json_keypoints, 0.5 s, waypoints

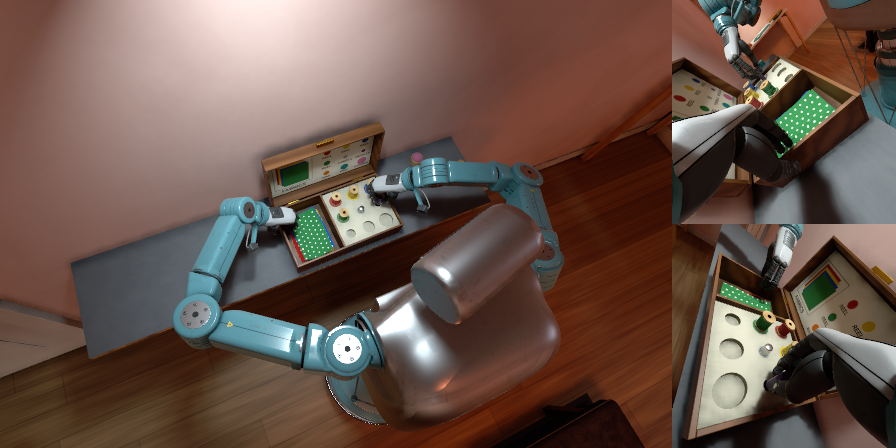R 453 -69 94, 1 0 -100, 63 78 0, 8, tips 15 34 124, 22 55 125, 4 58 125. L 477 234 66, 1 0 -100, -2 100 0, 23, tips 15 -28 124, 21 -66 126, 4 -66 126. Base. Camera 69 347 1136, 32 -23 -92, -40 -91 9
{"right": {"points": [452.0, -68.5, 214.2, 444.2, -79.5, 94.2, 461.5, -58.0, 94.3], "thumb": [15.3, 33.7, 124.0], "index": [21.8, 55.2, 125.2], "middle": [4.1, 57.6, 125.0]}, "left": {"points": [476.2, 233.9, 186.5, 476.4, 255.3, 66.5, 477.3, 212.5, 66.5], "thumb": [15.3, -28.0, 124.4], "index": [21.0, -65.6, 125.9], "middle": [3.6, -65.9, 125.6]}, "base": [0.0, 0.0, 0.000]}

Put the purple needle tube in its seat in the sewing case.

{"right": {"points": [451.8, -68.4, 203.7, 446.4, -76.5, 83.6, 458.9, -60.9, 83.7], "thumb": [16.3, 43.7, 121.2], "index": [21.0, 49.0, 122.8], "middle": [4.3, 54.7, 123.6]}, "left": {"points": [476.2, 233.8, 186.2, 476.4, 255.1, 66.2, 477.3, 212.4, 66.2], "thumb": [15.3, -27.2, 124.4], "index": [21.0, -65.6, 126.0], "middle": [3.6, -66.0, 125.6]}}
